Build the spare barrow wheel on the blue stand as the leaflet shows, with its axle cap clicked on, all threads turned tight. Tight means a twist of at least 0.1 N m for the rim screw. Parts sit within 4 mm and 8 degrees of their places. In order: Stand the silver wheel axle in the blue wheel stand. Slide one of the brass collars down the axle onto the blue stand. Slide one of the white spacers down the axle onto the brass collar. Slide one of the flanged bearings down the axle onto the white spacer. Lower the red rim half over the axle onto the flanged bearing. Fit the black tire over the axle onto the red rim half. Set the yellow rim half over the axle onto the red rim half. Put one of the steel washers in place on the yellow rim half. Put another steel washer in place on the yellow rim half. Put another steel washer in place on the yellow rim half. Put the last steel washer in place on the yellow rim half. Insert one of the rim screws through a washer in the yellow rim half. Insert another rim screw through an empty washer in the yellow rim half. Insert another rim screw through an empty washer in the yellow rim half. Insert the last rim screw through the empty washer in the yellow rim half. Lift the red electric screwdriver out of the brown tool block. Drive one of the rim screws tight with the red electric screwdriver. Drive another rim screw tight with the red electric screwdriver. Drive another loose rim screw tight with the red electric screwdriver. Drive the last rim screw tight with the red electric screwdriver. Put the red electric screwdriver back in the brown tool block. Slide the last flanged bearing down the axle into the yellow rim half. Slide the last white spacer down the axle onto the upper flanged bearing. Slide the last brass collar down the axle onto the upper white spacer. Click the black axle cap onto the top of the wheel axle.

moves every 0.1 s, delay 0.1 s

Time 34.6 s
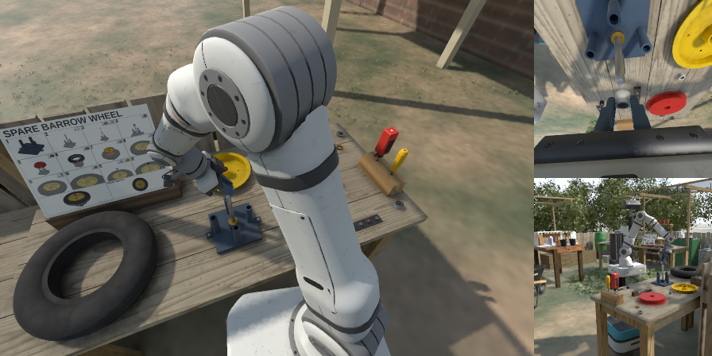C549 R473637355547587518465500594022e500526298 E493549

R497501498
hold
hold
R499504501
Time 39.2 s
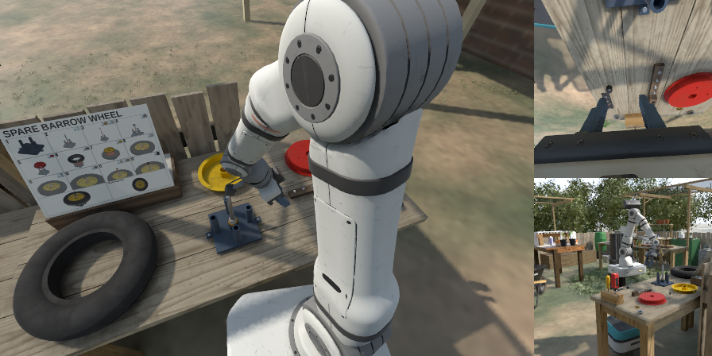C549 R516644353547587517465500594048e518520293 E493549

R562516505
R562516506
R562516507
R561516509
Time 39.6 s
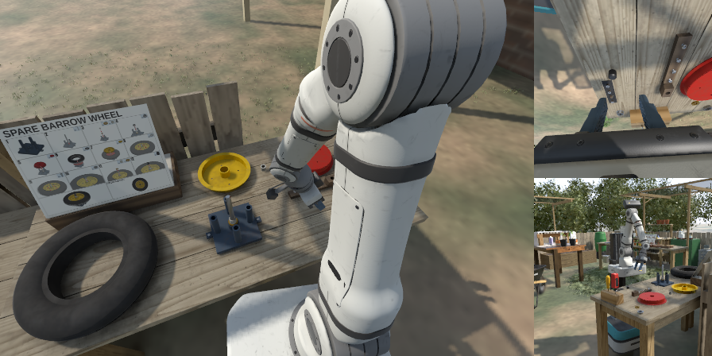C549 R543651355547587517465500594048e526520297 E493549

R561517510
R561517512
R561516513
R561516514501499499500
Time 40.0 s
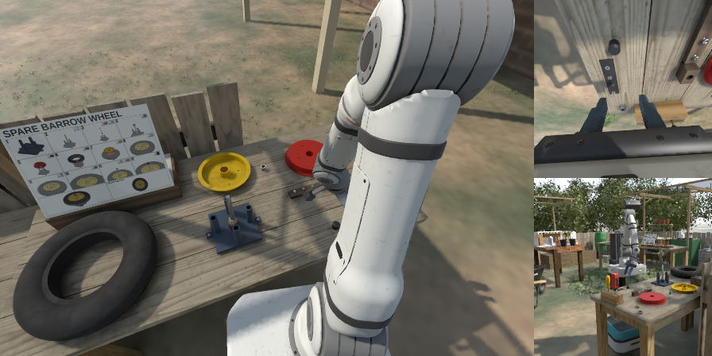C549 R569658360546587517465500594048e536523306 E493549

R561517515
R560518517500500499500
R560518519
R559518520
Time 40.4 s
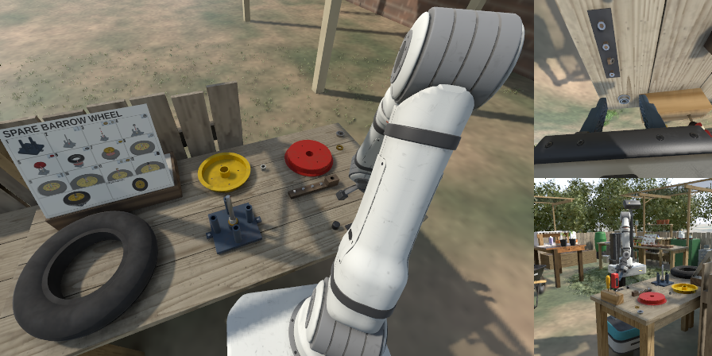C549 R595665366547587517465500594048e551529317 E493549

R559519520
R555519520
R550520519
R539518516
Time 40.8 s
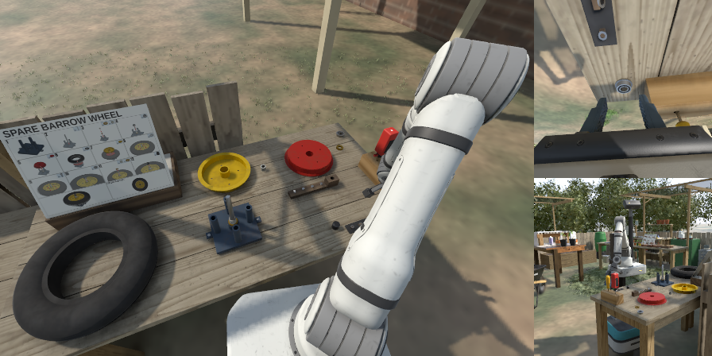C549 R619674375547587518465500594048e567539325 E493549

R526514512
R514509507
hold
R501501501
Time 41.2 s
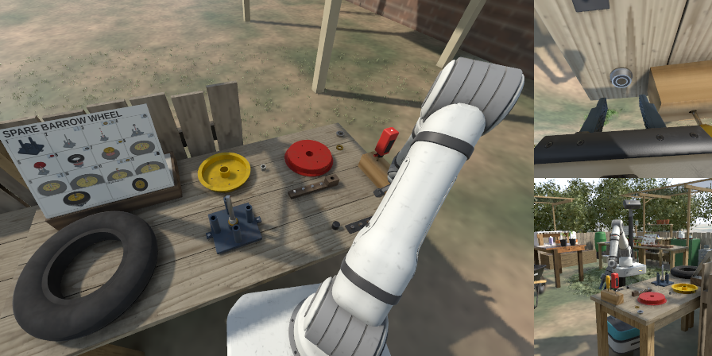C549 R629679379547587518465500594048e575547329 E493549

hold
hold
R499508500
R498515500
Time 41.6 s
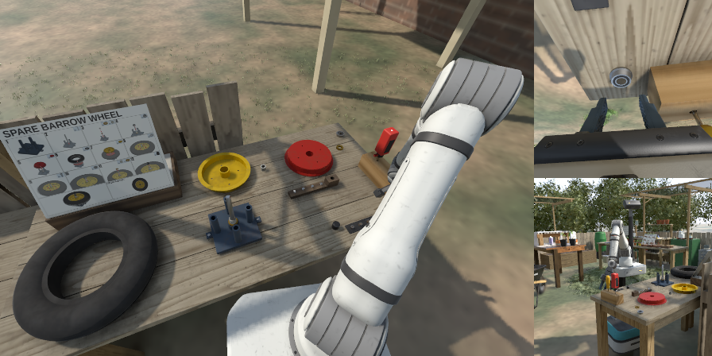C549 R629679379547586518465500594048e575547329 E493549

R499519500
R499518500
R499515499
R500510500
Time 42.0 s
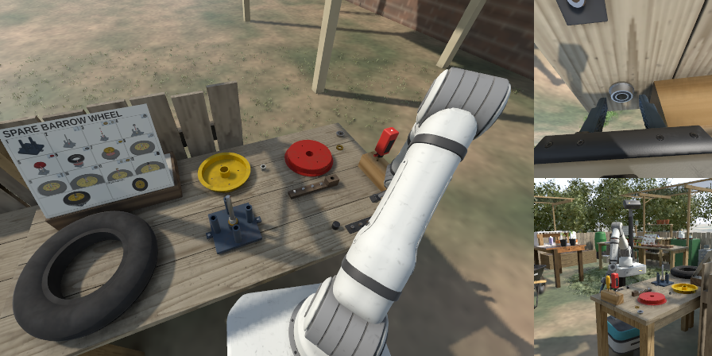C549 R629687379547587518465500594048e577552333 E493549

R500505500
hold
hold
R500499500500500500478
hold
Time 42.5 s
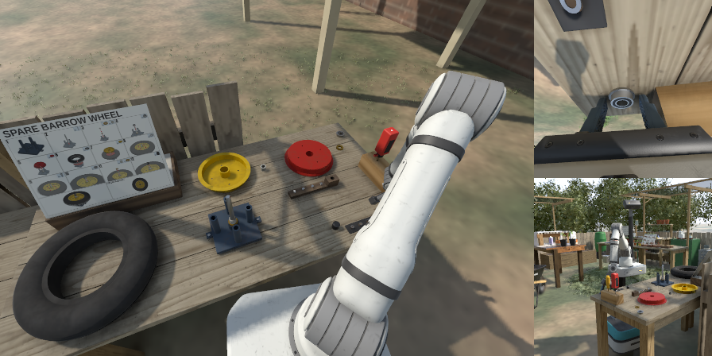C549 R629689379547587518465500594048e578554334 E493549

hold
R500500500
hold
hold
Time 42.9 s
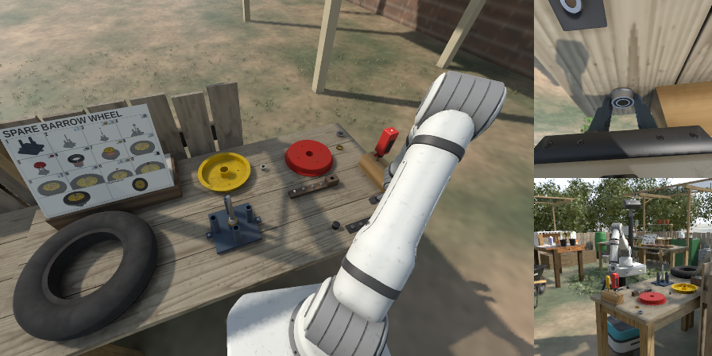C549 R629689379547587518465500594033e578554334 E493549

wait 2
R500495500
R499489500
R495477497
R488468494
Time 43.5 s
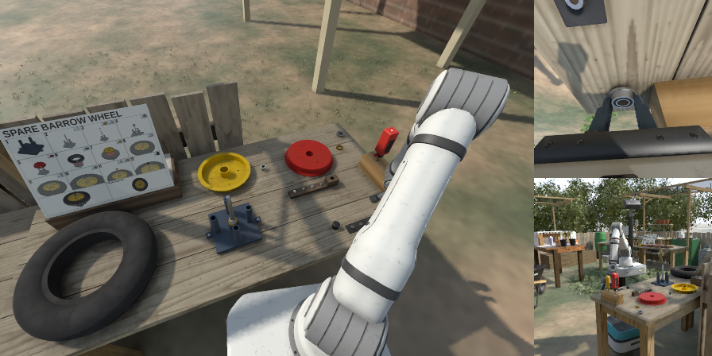C549 R628686379547587518465500594033e577552333 E493549

R475462490
R462461485
R453465482499500500500
R448471481
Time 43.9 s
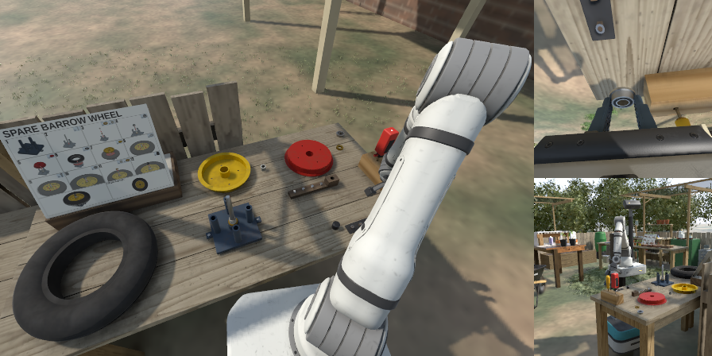C549 R616670374547586518465500594033e567539324 E493549

R445477481
R443480481
R441482482
R440484484500500501500
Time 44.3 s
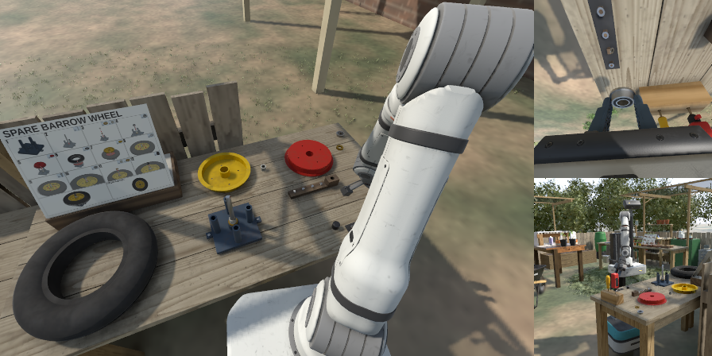C549 R592659366547586518464500593033e551528314 E493549

R440486485
R440487486
R439487487
R439486489
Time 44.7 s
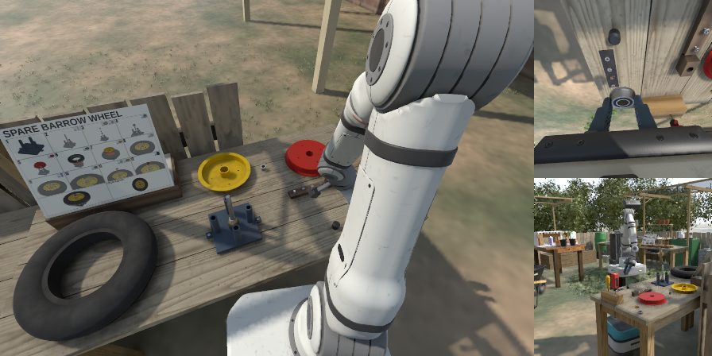C549 R566653359547586518464500593033e537521303 E493549

R439486490
R438487491
R438487493500500501500
R438487495
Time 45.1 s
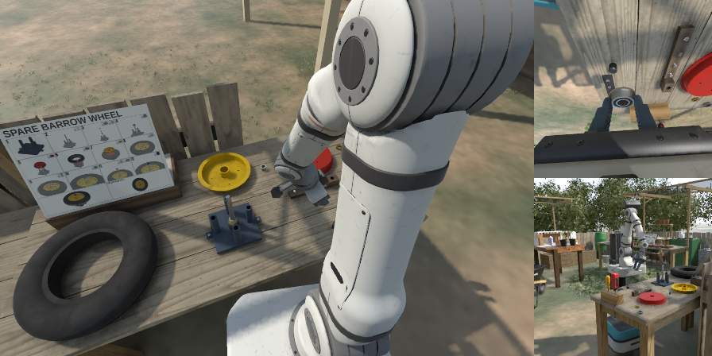C549 R540646355547586518464500593033e528519294 E493549

R437487496
R437487497
R437488498
R437489500
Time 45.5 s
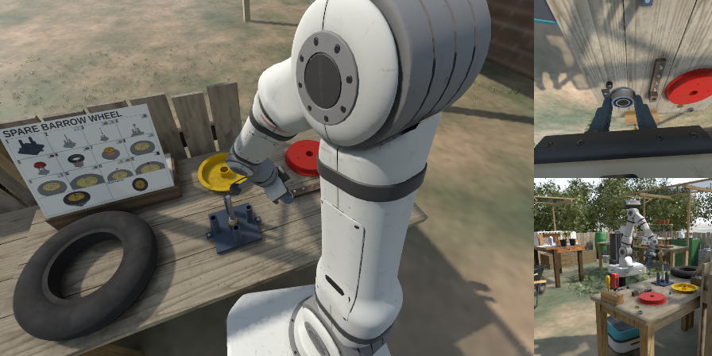C549 R513641353547586518464500593033e520519291 E493549

R436490502
R437492502
R442495503
R449499504500500501500
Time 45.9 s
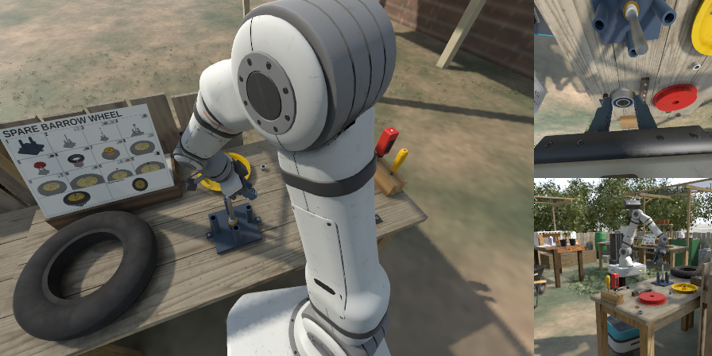C549 R486637352547586518464500593033e509522294 E493549

R463503504
R477506503
R490504501
hold
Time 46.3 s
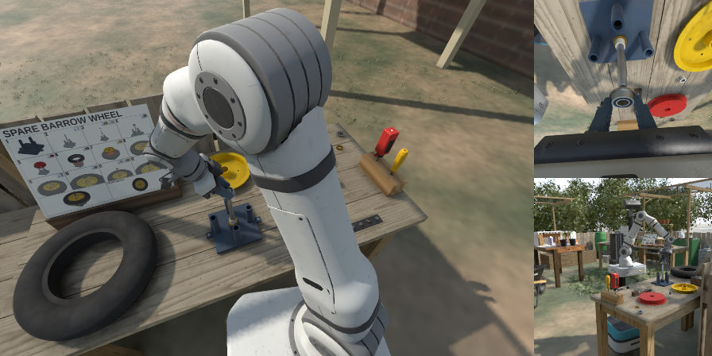C549 R472638353547587518464500593033e500526297 E493549

hold
hold
hold
R499503501
R499507501
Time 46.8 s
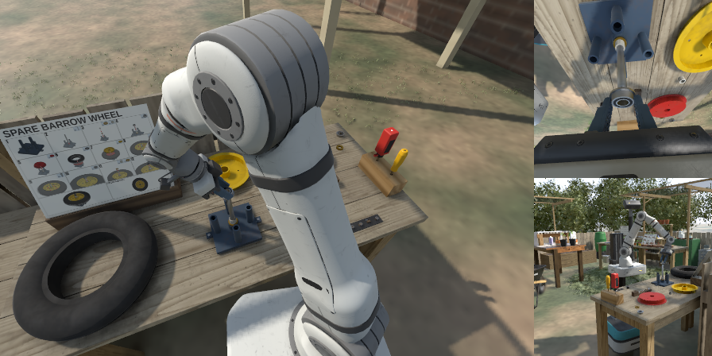C549 R472638354547587518464500593033e499526298 E493549

R499509501
R500511500
R500515499
R500520500
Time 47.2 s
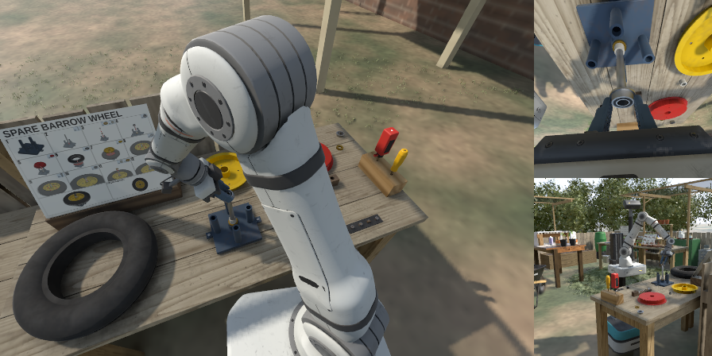C549 R472643354547587518464500593033e497528299 E493549

R500527500
R500533500
R500536500
R499536500
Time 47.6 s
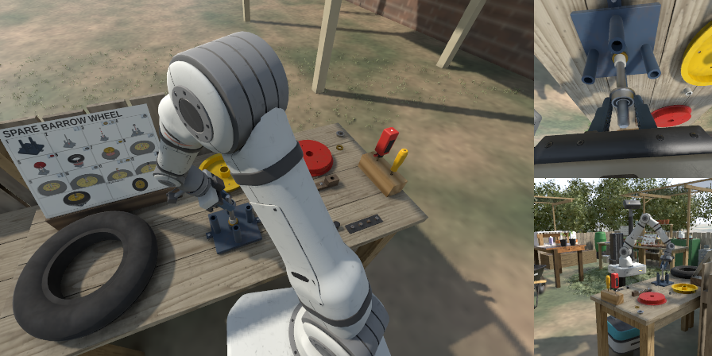C549 R472656354547587518464500593033e491532304 E493549

R499533500
R500529500
R500521500
R500513500
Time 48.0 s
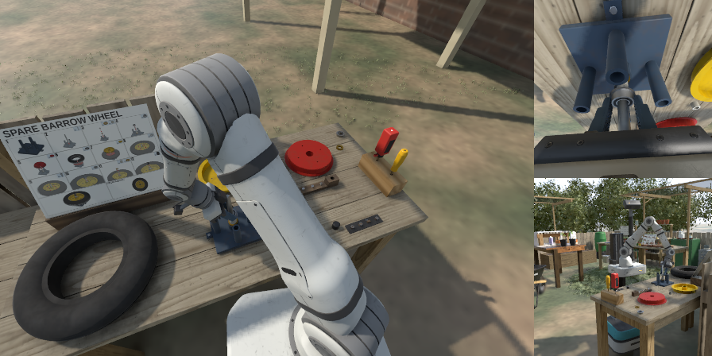C549 R472670354547587518464500593033e484539310 E493549

hold
R500501499
hold
hold
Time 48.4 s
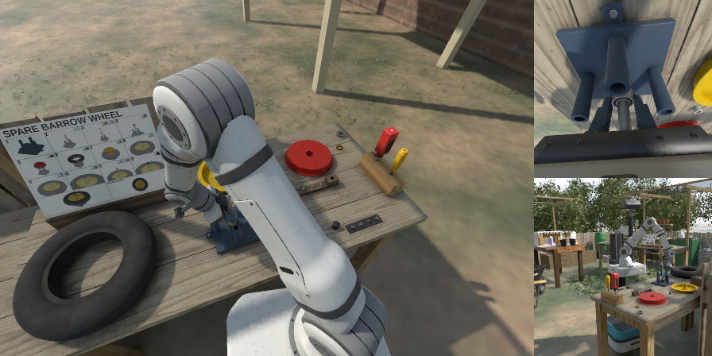C549 R472672354547587518464500593033e482541312 E493549

hold
R500500500500500500510
hold
hold
hold
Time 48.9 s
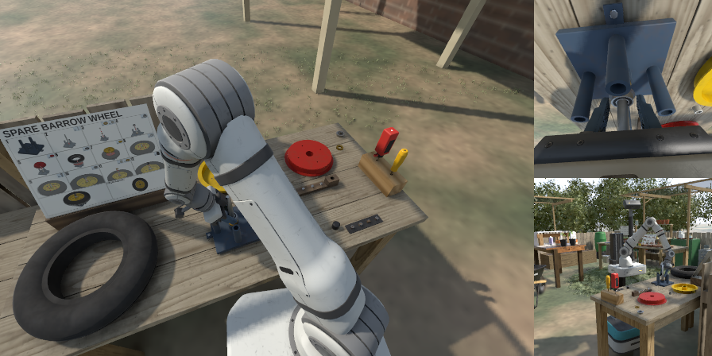C549 R472672354547587518464500593043e482541312 E493549

R500497500
R500488500
R501475500
R501459500
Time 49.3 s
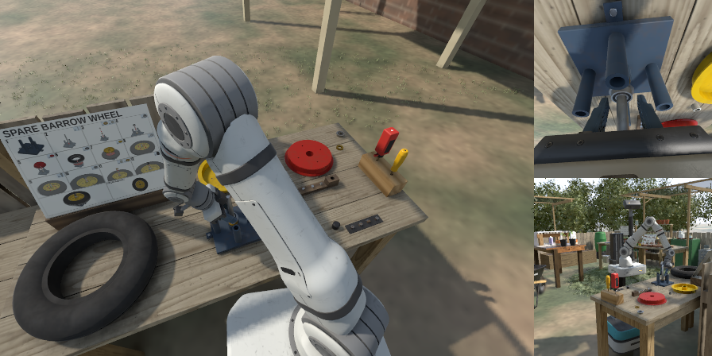C549 R472669354547587518464500593043e483540311 E493549

R501447500
R501441500
R504443503500501499540
R518463518501506498540
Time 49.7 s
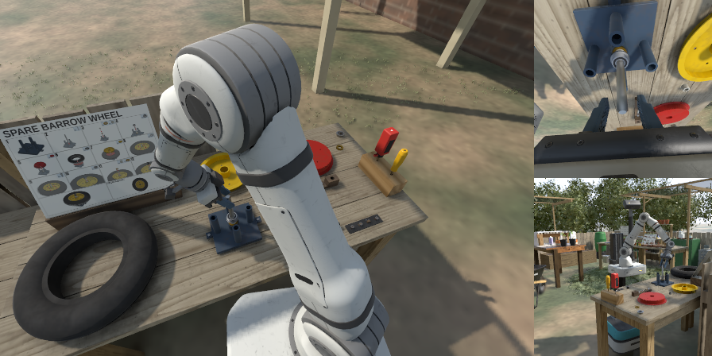C549 R472646354546587518464500593043e494530302 E493549

R533486534501511498540
R541503544501513497540
R543511545502513497536
R543516544502513497500
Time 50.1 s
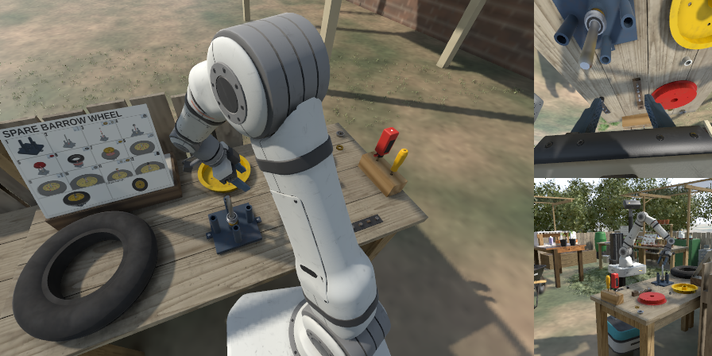C549 R486640369551585511479500598069e501528306 E493549

R542519544502513497500
R542520545502513496500
R542520544501513496500
R542521543501513497500
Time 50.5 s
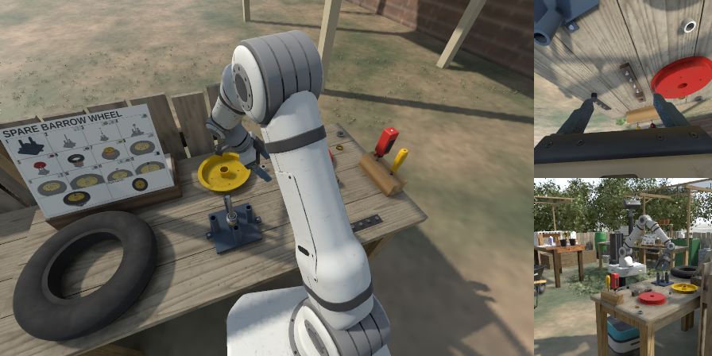C549 R504648388557582502499498600092e504537322 E493549

R541522544502513497500
R541522543501513497500
R541522543501513496500
R541523543501512496500
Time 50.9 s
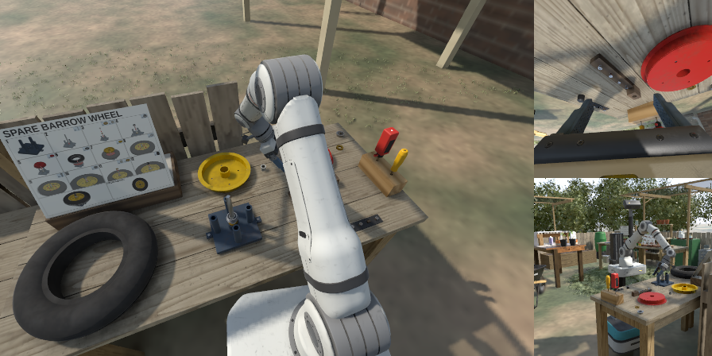C549 R522657407559580491519497598092e509550340 E493549

R539525542501512497500
R536525538501511497500
R531524533500510497500
R522520523500507498500
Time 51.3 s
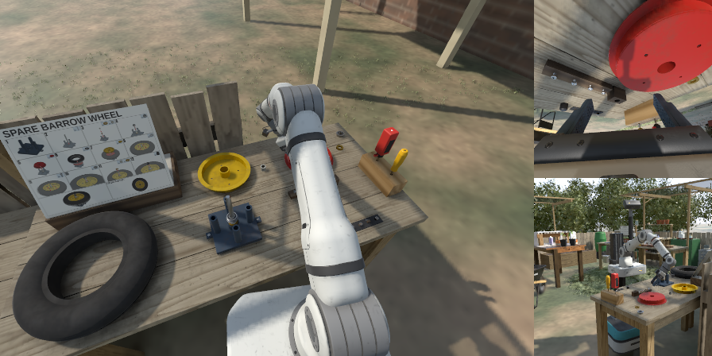C549 R538668424560577480536496593092e516570356 E493549

R513516513501503499500
R505508506501501499500
hold
hold
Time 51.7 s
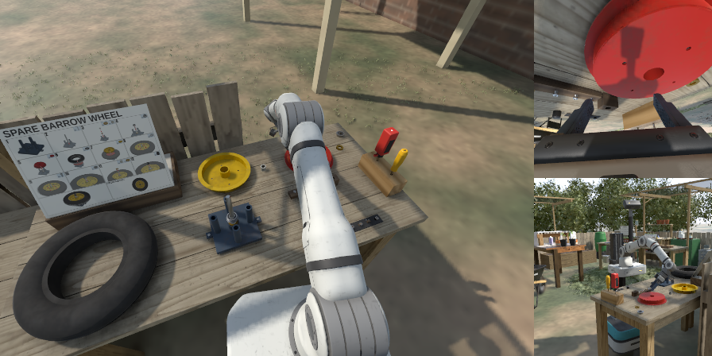C549 R543673429560576477541495591092e520582362 E493549

hold
R503504498500494500500
R506510497500488501500
R506517497500490501500
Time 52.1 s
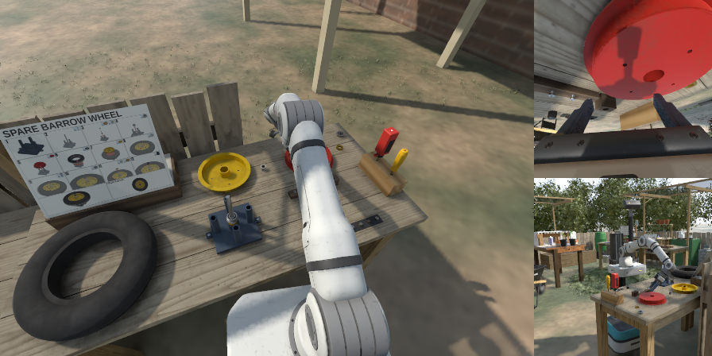C549 R544675429562576481536495593092e520581362 E493549

R504521498500494500500
R501520499
R500513500
R500506500
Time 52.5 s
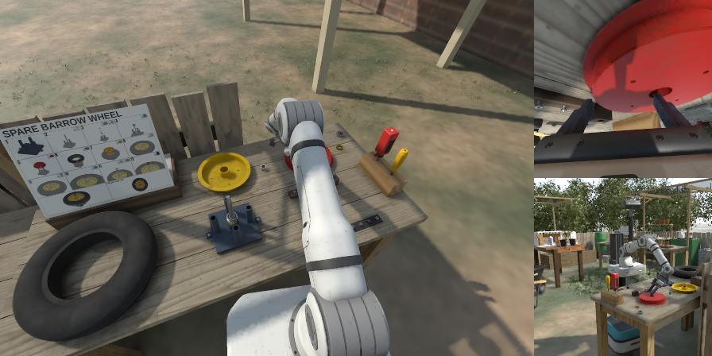C549 R545683428563577485528495596092e520582362 E493549

hold
hold
R500499500500500500460
R500499500500500500460
R500500500500500500460
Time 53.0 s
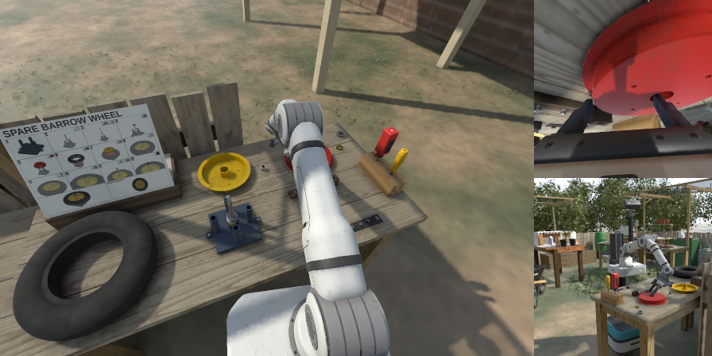C549 R545684428563577486528495596092e520583362 E493549

R500500500500500500460
R500500500500500500490
R500500500500500500490
R500500500500500500490
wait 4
R500495500
R500489500
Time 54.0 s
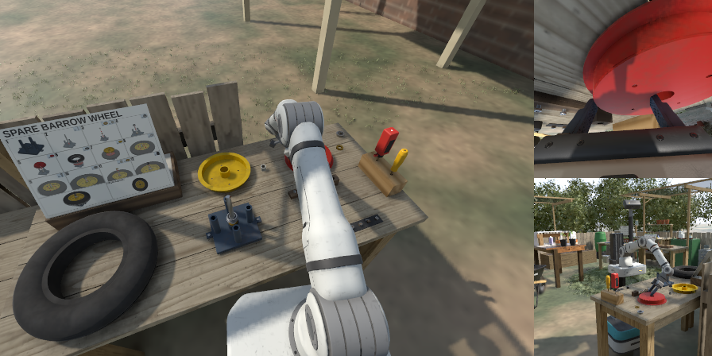C549 R545684428563577485528495596081e520583362 E493549

R499478499
R497469497
R492456492502501499500
R488448486
